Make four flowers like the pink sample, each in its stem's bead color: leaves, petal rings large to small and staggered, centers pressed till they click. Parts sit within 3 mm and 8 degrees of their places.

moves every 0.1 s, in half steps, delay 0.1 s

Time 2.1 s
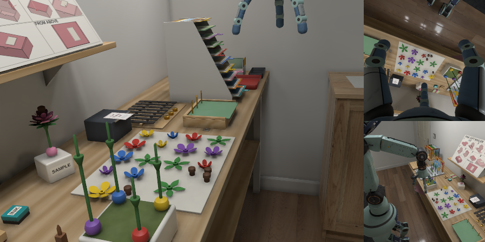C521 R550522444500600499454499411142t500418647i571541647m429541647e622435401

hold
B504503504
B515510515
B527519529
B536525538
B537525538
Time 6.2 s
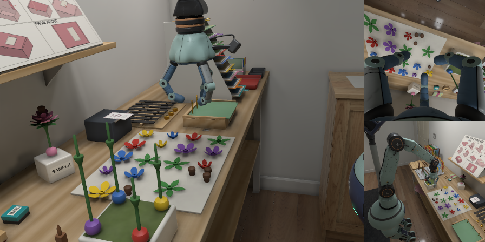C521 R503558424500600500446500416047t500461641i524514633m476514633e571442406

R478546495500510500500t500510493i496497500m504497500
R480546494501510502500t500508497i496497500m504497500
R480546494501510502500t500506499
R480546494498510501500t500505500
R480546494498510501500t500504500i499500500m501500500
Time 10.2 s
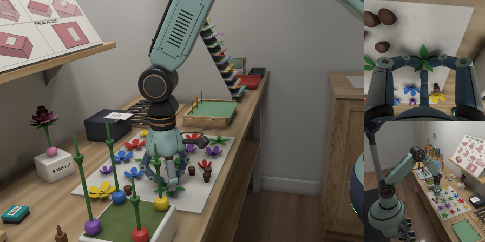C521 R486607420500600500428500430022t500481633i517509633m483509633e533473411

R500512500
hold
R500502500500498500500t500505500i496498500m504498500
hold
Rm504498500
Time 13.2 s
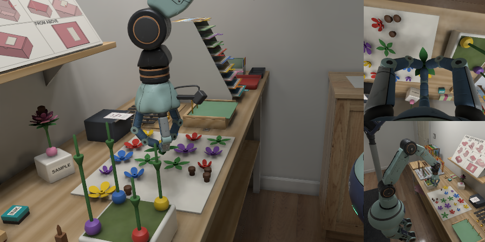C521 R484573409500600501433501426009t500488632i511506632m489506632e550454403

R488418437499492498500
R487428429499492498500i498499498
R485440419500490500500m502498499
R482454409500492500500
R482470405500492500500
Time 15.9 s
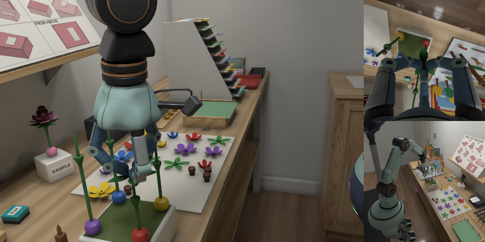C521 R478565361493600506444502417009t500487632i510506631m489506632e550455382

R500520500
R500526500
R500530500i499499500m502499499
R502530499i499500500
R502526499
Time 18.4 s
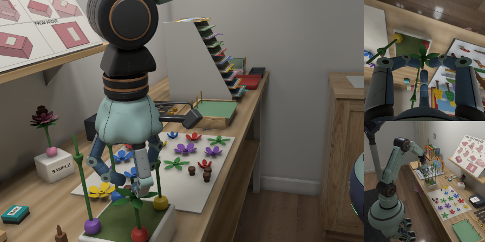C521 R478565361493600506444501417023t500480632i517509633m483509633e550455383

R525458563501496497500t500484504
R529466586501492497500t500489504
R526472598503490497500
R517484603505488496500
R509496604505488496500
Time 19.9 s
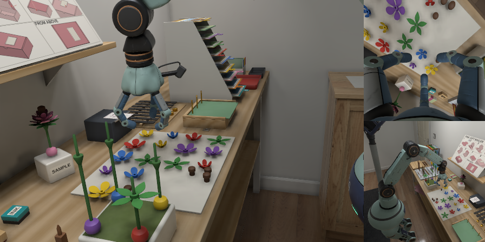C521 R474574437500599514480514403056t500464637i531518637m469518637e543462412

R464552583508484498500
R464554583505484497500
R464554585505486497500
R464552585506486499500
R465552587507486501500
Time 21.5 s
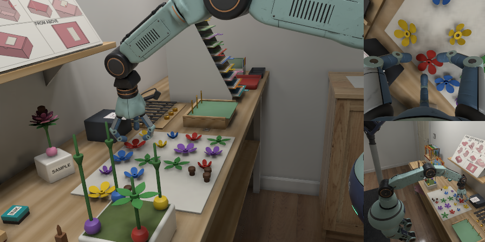C521 R457601485500597522502522403056t500464637i531518637m469518637e527502435

R494526496
R494528496500498500500
R495522498t500502499i496498495m504498495
R500514500t500505495
R500506500i496498496m504498496
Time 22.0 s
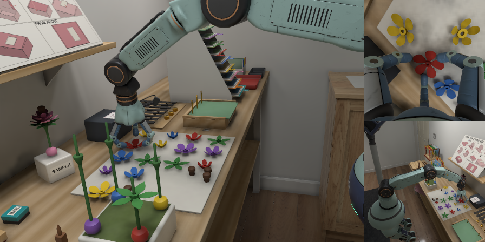C521 R456607484500597522503522403052t500465637i529517635m471517635e525507436

R500502500
R500502500t500501499
R500502500t500499503i497499499m503499499
R500502500
Rt500499501i497498499m503498499
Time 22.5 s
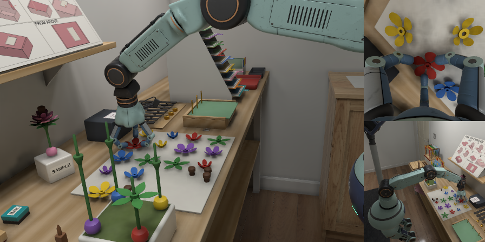C521 R456608484499597522503522403047t500468634i527516633m473515633e525507436

hold
R500492500t500501499
R500480500m504499499
R500464500
R500452500
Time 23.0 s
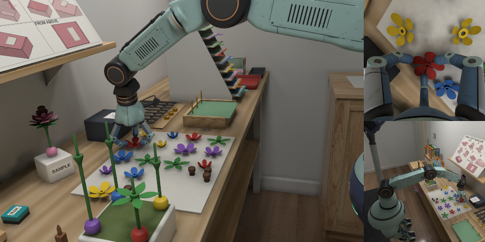C521 R456605484499597522503522403047t500467634i527515633m473515633e526504435

R500456500i496499499
R500464500
R500480500
hold
hold
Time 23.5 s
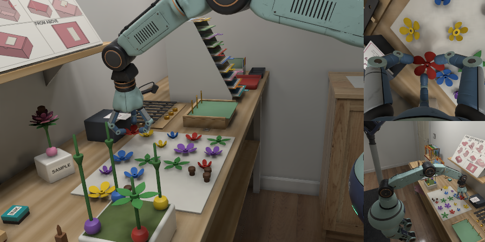C521 R456596484499597522503522403046t500468634i527515633m473515633e527499435

hold
R505490478
R511480453
R518468430500498500500
R524460418500496500500
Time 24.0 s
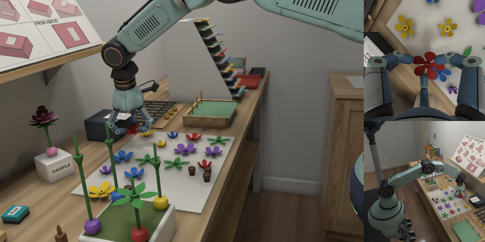C521 R457593477499597523503523403046t500468634i527515633m473515633e528494432

R526454413498496501500
R530452413497496499500
R533452414497494499500
R533450414497494499500
R533452414497494499500
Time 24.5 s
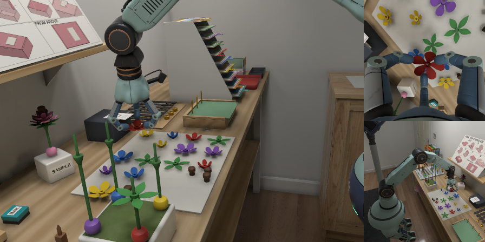C521 R466579452497598522508522403046t500468634i527515633m473515633e537470417

R533452414497494499500
R532452417497492497500
R532452417497492497500
R533454414497494499500
R532456412497494499500
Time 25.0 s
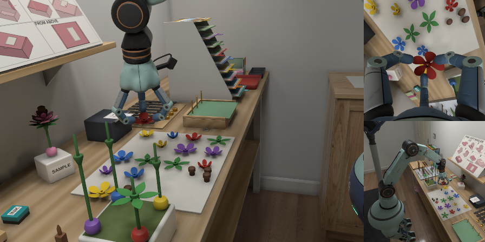C521 R475566428496598520515520403046t500468634i527515633m473515633e549455406

R529460411497492499500
R526462409497492499500
R524466405497494499500
R522470404497494499500
R516476402497492499500
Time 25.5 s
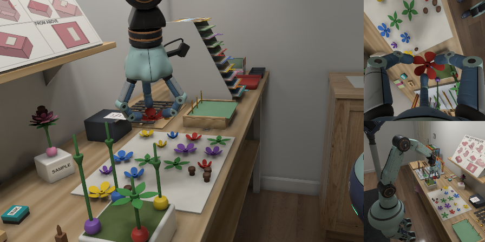C521 R482557405495598519521519404046t500468634i527515633m473515633e558449398

R511482400497494499500
R503490397497494499500
R497500398497494499500
R488510398497494499500
R481516403497496499500
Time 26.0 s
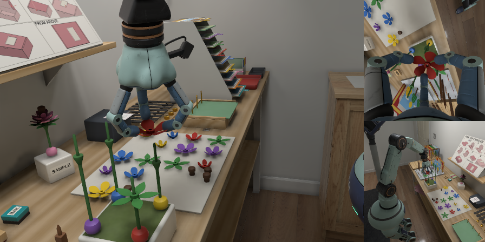C521 R483554375494598517527518405046t500468634i527515633m473515633e558449387

R477524407
R476528419498498501500
R479524441
R486514465
R492508484
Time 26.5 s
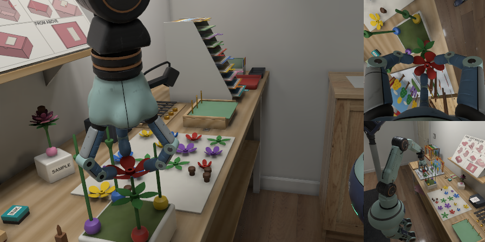C521 R478560357494598517528518406046t500468634i527515633m473515633e551455379

hold
R500500500
hold
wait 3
R500504515
R501508530
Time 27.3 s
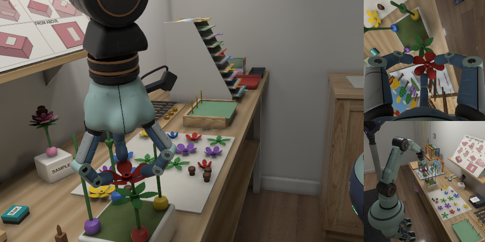C521 R477560356494598516528517406046t500468634i527515633m473515633e550456378

R501508535501498497500
R499508531
R499510518
R499510507
R499512503
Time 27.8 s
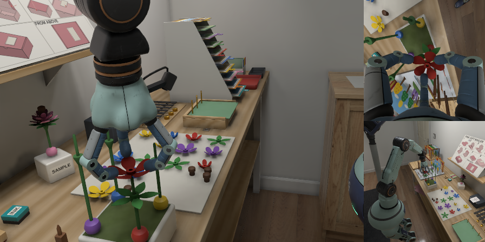C521 R477563363495599516529517406046t500468634i527515633m473515633e549456381

R501514502
R500520500
R500528500
R500530500
R500526500
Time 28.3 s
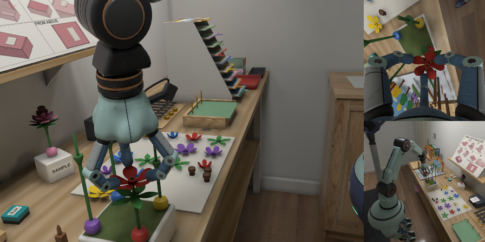C521 R477568363495598517529517406046t500468634i527515633m473515633e547458380

R500518500
hold
hold
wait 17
R500498500
Rt500500501i498500500m502500500
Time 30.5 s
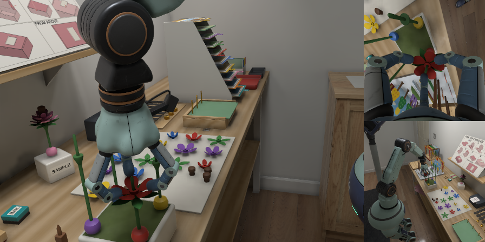C521 R477571363495598517529517406046t500468634i527515633m473515633e546459380

R500496500t500498503i502502503m498502503
R500494500t500497503i505503505m495503505
R500488500i505503505m495503505
R500478500t500502499i496498497m504498497
R501462502t500514495i491495495m509495495
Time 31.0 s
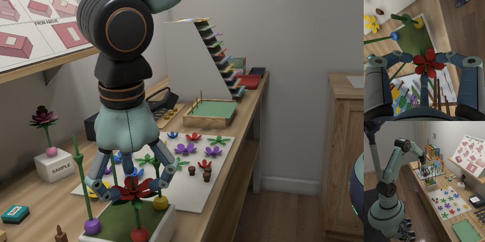C521 R477569363495598517529517406055t500465637i531518638m469518638e547458380

R502450508i491495495m509495495
R509452538500502500500t500508497i493496498m507496498
R518464571498506501500t500501499i495497499m505497499
R522480591497508499500i495497500m504497500
R521494598497510497500t500503500m504498500
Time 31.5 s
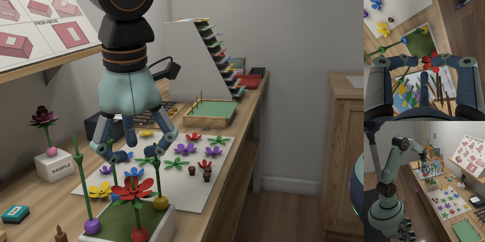C521 R480558374495599516527516405029t500478632i519511633m481511632e555451388

R518508600497510497500t500506499i498499499m501499499
R516516601497512497500t500503500i499499500m501499500
R512522598496512500500t500500499i496498498m503498498
R508528598496514500500t500498500i500500501m500501500
R503534596496514500500t500500501m500500501
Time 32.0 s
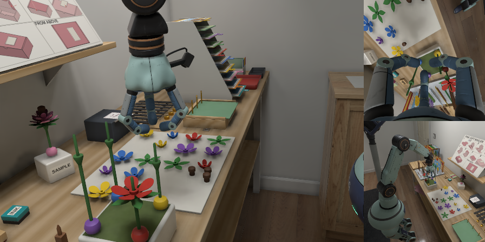C521 R484562401497599511517511402021t500481632i515509632m484509632e556449398

R497540594495514498500i501501501
R494546591495514498500
R488550589496514500500
R484552585496514500500
R481556582496514500500
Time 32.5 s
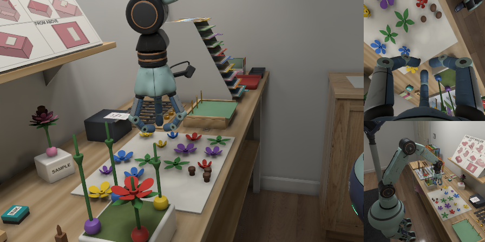C521 R483574426500600505503505400022t500481633i516510633m483509633e548457410

R477560579496512502500
R474564576496512502500
R471566571498510501500
R469566567498510501500
R467566562498508501500
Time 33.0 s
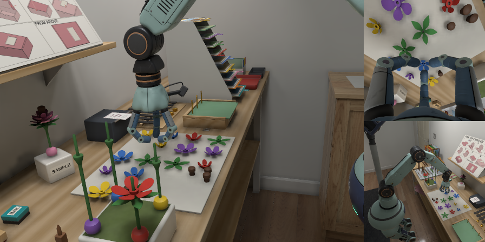C521 R477589444500600502493502400022t500481633i516510633m483509633e538470420

R468560555498504501500
R476546540
R485530525501502502500
R492514510
R499504503
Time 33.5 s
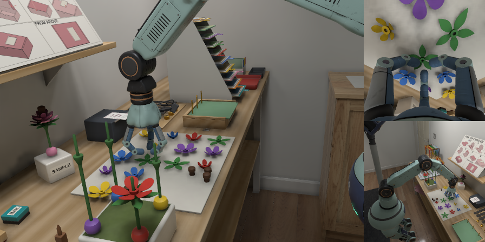C521 R469604458500600500488500401022t500481633i516510633m483509633e530487429

hold
hold
hold
R497512497
R495526498500498500500
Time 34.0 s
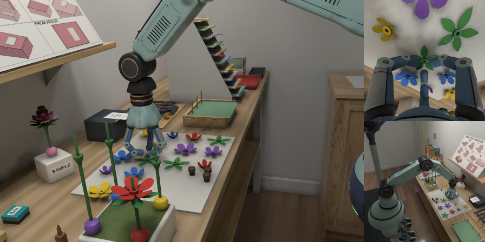C521 R469604458500600500488500401022t500481633i516510633m483509633e530487429

R495528498
R497522499
R500512500
hold
hold
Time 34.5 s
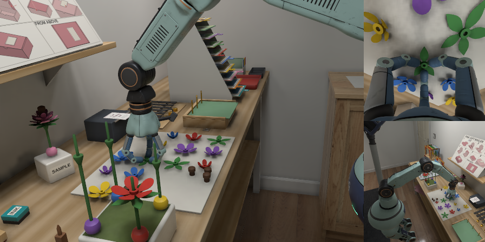C521 R468609457500600500489500401022t500481633i516510633m483509633e529490430

Rt500505500i496497500m505498500
hold
Rt500505500i496497500m505497500
Rt500504500i496497500m505497500
Rt500504500i496498500m505497500
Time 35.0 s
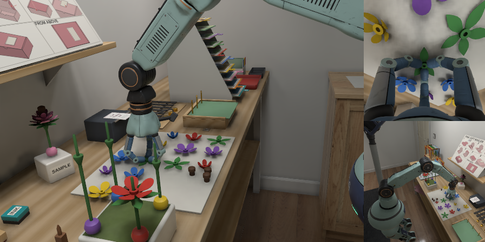C521 R468609457500600500489500401011t500487633i512506633m488507633e529490430

Rt500499500i498499500m500500499
Rt500501498i497499498m503498497
Rt500502497i496498496m504497496
Rt500503498i497498497
Rt500502499i498499498m503498498
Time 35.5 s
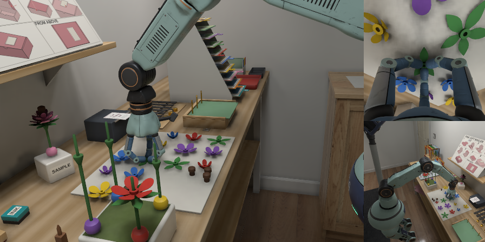C521 R468609457500600500489500401009t500487632i510506632m489506632e529490430

R500496500
R500488500m504498498
R500474500i497499499
R500460500
R500456500
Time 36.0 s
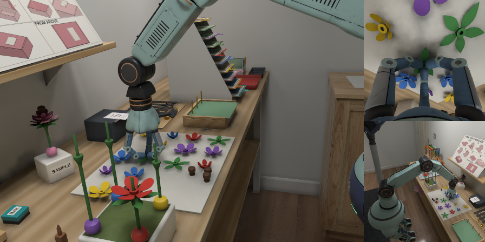C521 R468604457500600500489500401009t500487632i510506632m489506633e530487429

R500462500
R498474501
R500488500
hold
R500500500
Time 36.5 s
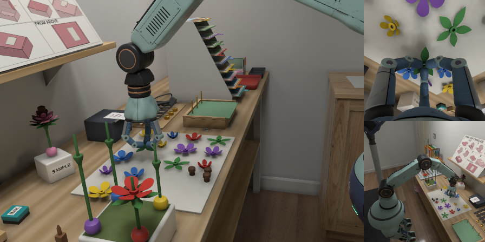C521 R468598457500600500489500401009t500487632i510506632m489506633e532483428

hold
R502490490
R504472471500502500500
R508452450500504500500
R511436433500508500500
R513428423498510501500
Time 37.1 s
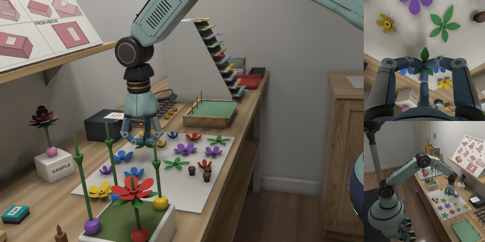C521 R470590449500600500487500401009t500487632i510506632m489506633e536474422

R514428421497512499500
R515432418499514498500
R514436416500516500500
R514436412498516501500
R515440409497516499500
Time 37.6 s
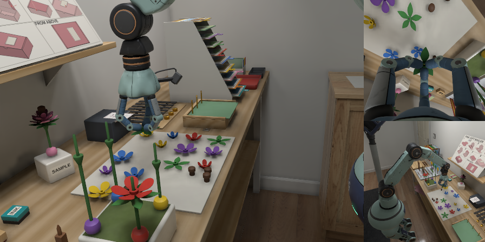C521 R474571427499600500474500403009t500487632i510506632m489506633e546459410

R514446407497516499500
R515454405497514499500
R516460402498514501500i497498498
R519468399498514501500
R518478397497512499500
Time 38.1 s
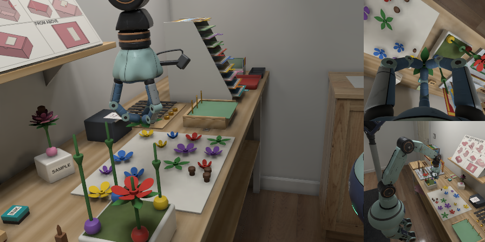C521 R478558401498600500460499408009t500487632i510505632m489506633e554451399

R515490400499508498500
R512502417500506500500
R510506440
R506506466497500499500
hold
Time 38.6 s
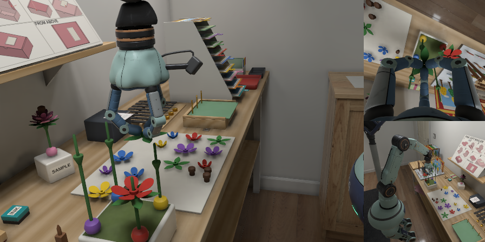C521 R482557379499600500455500411009t500487632i510505632m489506633e556450392

hold
hold
hold
hold
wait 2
R508504512
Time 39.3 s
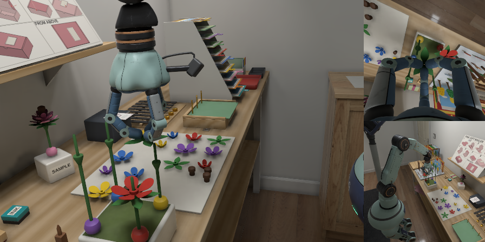C521 R482557379499600499455499411009t500487632i510505632m489506633e556450392

R515510522502500499500
R515512522
R509512515
R505510506
R503512501
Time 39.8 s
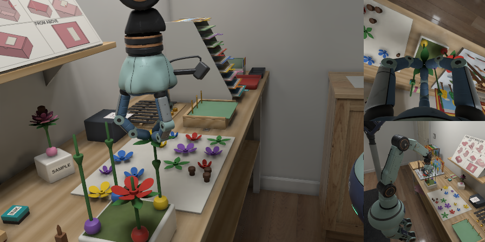C521 R485560383500600500455500411009t500487632i510505632m489506633e557449394

R500514500
R498518501
R500526500
R500534500
R500532500
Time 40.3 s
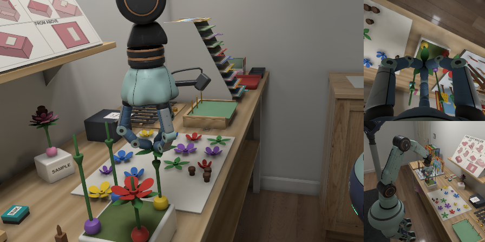C521 R485566383500600500455500411009t500487632i510505632m489506633e554451393

R500528500
R500516500
hold
hold
Ri498498498m502498499
Rt500501500i499499500m501499500
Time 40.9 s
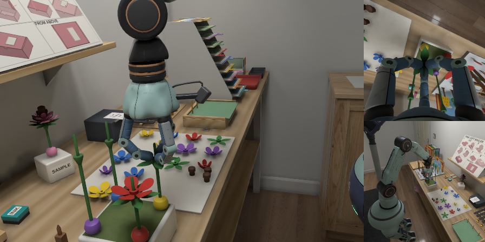C521 R485570383500600500455500411009t500487632i510505632m489506633e552452393

Rt500499500i501501500m499501500
Rt500497500i503502500m497502500
Rt500495500i505503500m495503500
hold
Ri503502500
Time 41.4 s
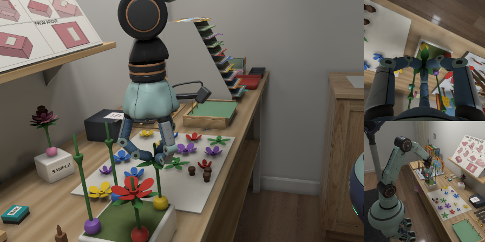C521 R485570383500600500455500411016t500484633i514507632m486508633e552452393

hold
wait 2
R500498500
R500490500
R500478500
R500462500
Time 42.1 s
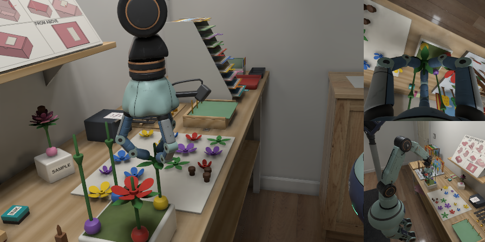C521 R485568383499600500455500411020t500482633i516509632m484509633e553452393

R503452505t500494500i505503500m495503499
R510454531499502498500t500485502i515509504m485509503
R512468559497502497500t500483505i515509506m485509505
R486494575494502496500
R458518577493502494500i505503502
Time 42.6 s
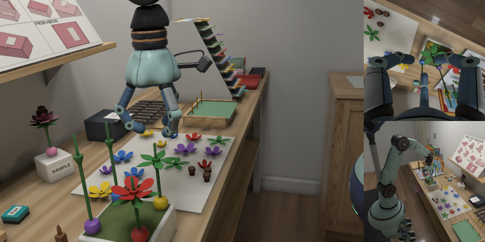C521 R485559394501600497454498411053t500466637i530517638m470517637e557449398

R440540565493502494500
R433554551493504494500
R433562542493504494500
R435566537491502495500t500499500
R436572534491502495500
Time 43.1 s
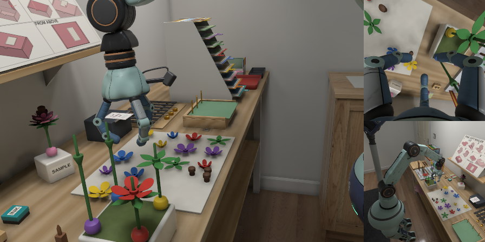C521 R468573407507599489451494413056t500464638i532518638m469518638e538466406

R439574530492504497500
R440576528492504497500
R442576527492504497500
R445574523495502498500
R452568520497502499500
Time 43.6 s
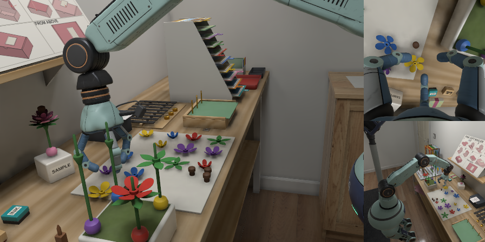C521 R453591414511598482449490415057t500464638i532518638m469518638e524488412

R465550514498502501500
R478532510
R489514505
hold
R499500498500500500500
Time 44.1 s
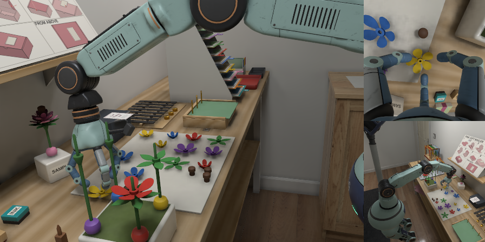C521 R446601417511597480448489415057t500464638i532518638m469518638e518506414

hold
hold
hold
R499514498500498500500
R499528498
R499530498
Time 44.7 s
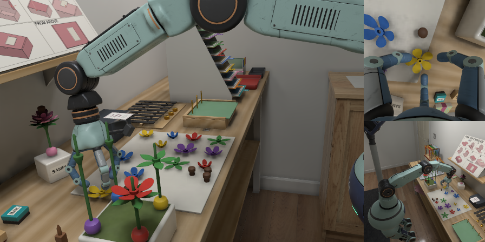C521 R446603417511597480449489415057t500464638i532518638m469518638e517508414

R499522498t500502499i496498495m504498495
R500514500t500505495
Ri496498496m504498496
R500502500
R500502500t500501499
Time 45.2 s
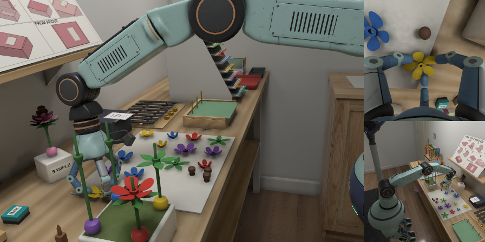C521 R446607417511597481449489415048t500468634i528516633m473516633e517511414

R500504500t500500501i500500499m501499499
Rt500499502i498499499m502498499
hold
hold
R502494499t500501500i498499500
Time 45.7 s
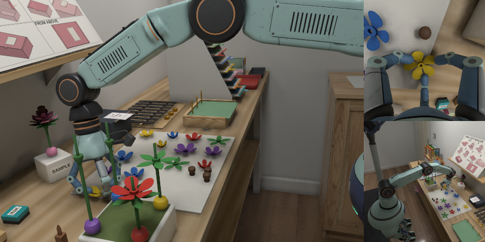C521 R446608417511597481449489415046t500467634i526515632m474515632e517511414

R502482499m501499500
R500464500
R500454500
R500456500
R500464500
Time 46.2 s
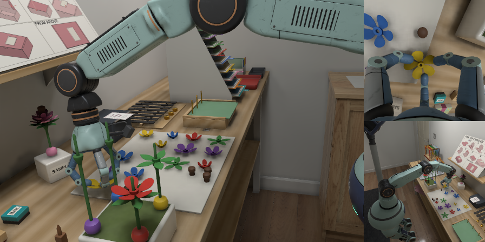C521 R446600417511597481449489415044t500468635i524514632m475515632e518504414

R500480500
hold
hold
R514480496500496500500
R530458493500494500500
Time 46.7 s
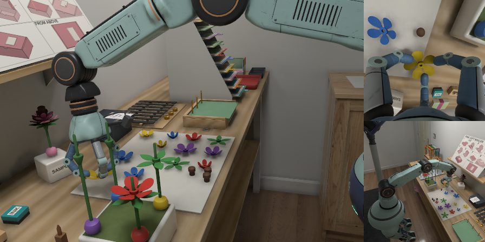C521 R447596417511597481449489415044t500468635i524514632m475515632e519501413

R546436490503492501500
R558424486504490500500
R561418485504486500500
R562420482504482498500
R564422477505480497500
